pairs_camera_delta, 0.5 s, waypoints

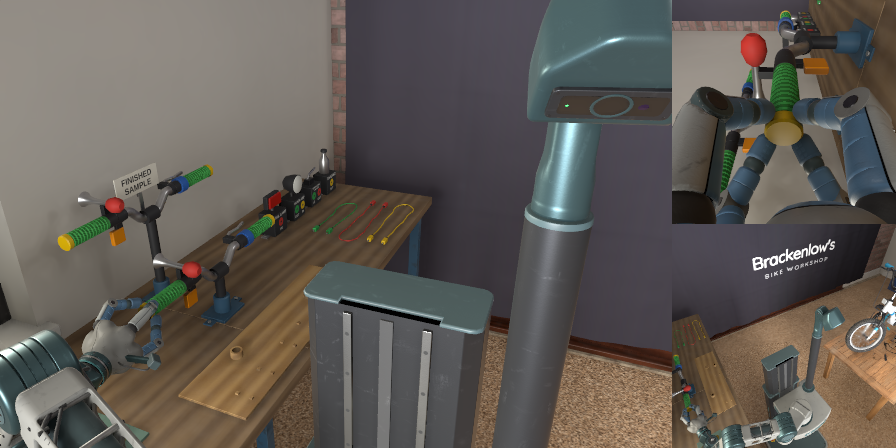R -387 180 1100, 21 -42 88, -67 59 45, 29, tips 0 -24 156, 24 0 157, 0 24 157, -24 0 157. Base. Camera 1570, -2 -91 -42

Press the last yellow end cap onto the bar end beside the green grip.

position x=+10 y=-9 z=+19 rotation rx=-0.4 ry=-0.8 rz=+0.2 grip=-15 thumb thumb_x=+0 thumb_y=+25 thumb_z=-14 index index_x=-38 index_y=+0 index_z=-25 middle middle_x=+0 middle_y=-38 middle_z=-25 ring ring_x=+37 ring_y=-1 ring_z=-25 | base forward=+0 left=+0 turn_left=+0.2
